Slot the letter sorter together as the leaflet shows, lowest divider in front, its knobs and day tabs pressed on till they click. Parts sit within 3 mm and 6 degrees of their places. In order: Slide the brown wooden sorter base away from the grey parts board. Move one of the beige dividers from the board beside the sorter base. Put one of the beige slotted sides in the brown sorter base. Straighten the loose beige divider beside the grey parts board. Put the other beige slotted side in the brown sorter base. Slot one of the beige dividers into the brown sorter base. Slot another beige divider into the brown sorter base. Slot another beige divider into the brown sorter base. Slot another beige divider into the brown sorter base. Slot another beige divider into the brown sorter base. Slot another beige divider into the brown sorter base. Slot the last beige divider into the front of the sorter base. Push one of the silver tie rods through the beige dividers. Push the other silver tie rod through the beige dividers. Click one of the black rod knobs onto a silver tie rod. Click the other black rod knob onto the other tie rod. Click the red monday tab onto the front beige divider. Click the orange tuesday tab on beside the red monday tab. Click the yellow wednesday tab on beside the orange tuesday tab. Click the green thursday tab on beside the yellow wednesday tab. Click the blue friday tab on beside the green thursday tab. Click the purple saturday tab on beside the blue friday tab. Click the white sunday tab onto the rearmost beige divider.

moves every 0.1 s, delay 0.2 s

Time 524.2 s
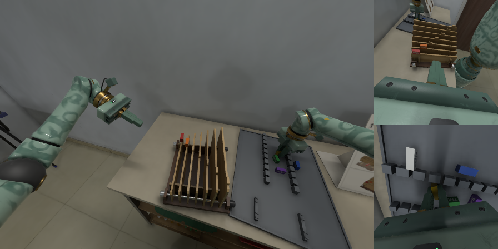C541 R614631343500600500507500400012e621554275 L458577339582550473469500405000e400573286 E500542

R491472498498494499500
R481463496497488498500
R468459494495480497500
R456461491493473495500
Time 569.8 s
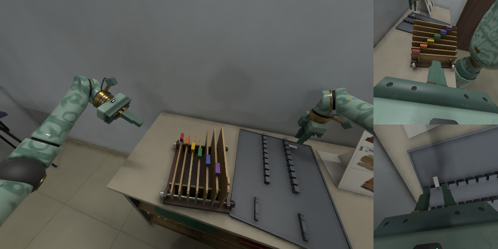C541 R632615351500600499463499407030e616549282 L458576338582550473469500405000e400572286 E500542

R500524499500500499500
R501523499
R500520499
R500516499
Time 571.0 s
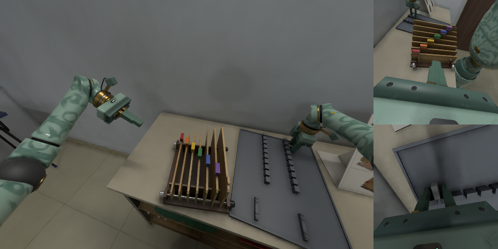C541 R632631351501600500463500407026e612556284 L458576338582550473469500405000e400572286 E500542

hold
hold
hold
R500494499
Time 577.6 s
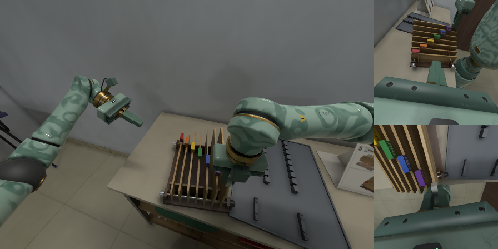C541 R529590293499600500599501486012e602541295 L458577339582550473469500405000e400573286 E500542

R501508499
R500505499
R500501499
R500498499
R500497499
R500497499
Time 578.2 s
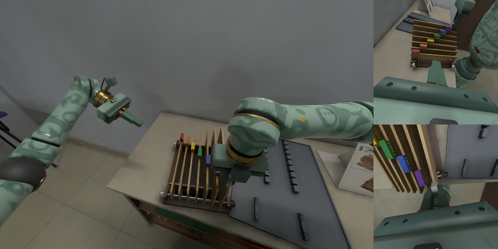C541 R529590293499600499599501486012e602540294 L458576338582550473469500405000e400573286 E500542

hold
hold
R500498499500500500510
hold
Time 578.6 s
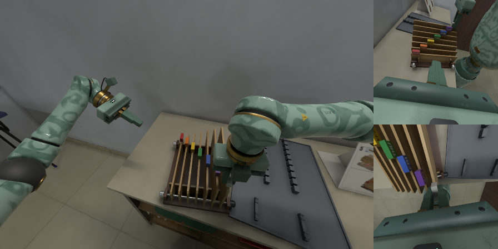C541 R529590293499600499599501486012e602540294 L458576338582550473469500405000e400572286 E500542

hold
hold
R500498500
R500492500
R501483503
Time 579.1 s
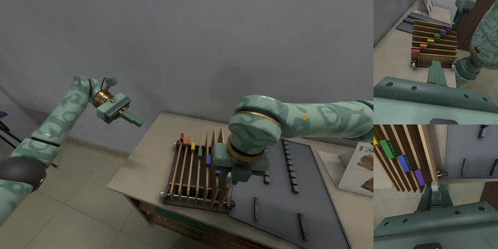C541 R529589293499600499599501486022e602540294 L458576338582550473469500405000e400572286 E500542

R503473508
R505464514
R507456521
R508455523
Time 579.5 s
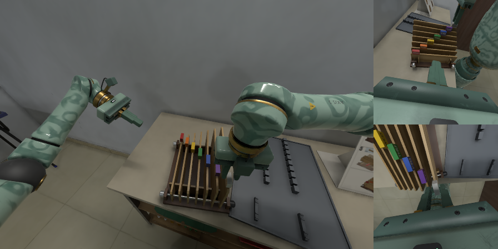C541 R530583294499600499599501487022e602536294 L458576338582550473469500405000e400573286 E500542

R507460522
R506470517
R504481511
R502489506
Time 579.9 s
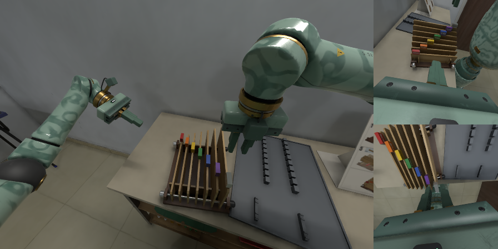C541 R533565303499600499599501487022e603524292 L458576338582550473469500405000e400573286 E500542

hold
hold
hold
hold
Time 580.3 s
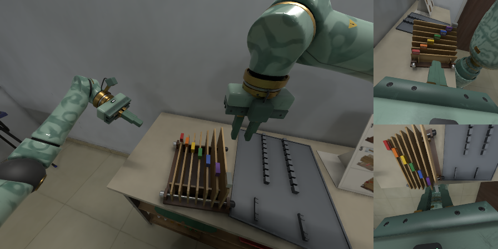C541 R534560307499600499599501487022e603520291 L458576338582550473469500405000e400573286 E500542

hold
hold
hold
hold
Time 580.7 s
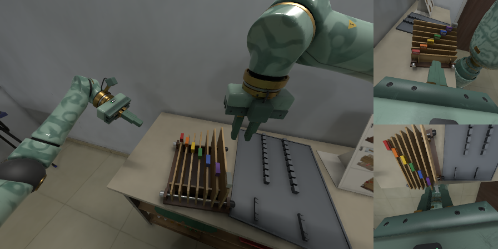C541 R534560307499600499599501486022e603520291 L458576338582550473469500405000e400573286 E500542

hold
hold
hold
hold
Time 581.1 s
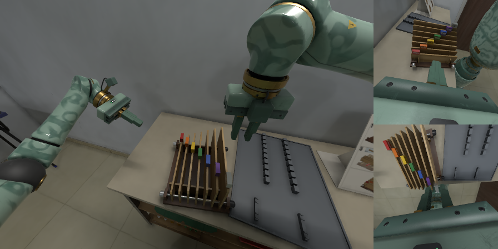C541 R534560307499600499599501487022e603520291 L458576338582550473469500405000e400573286 E500542

done
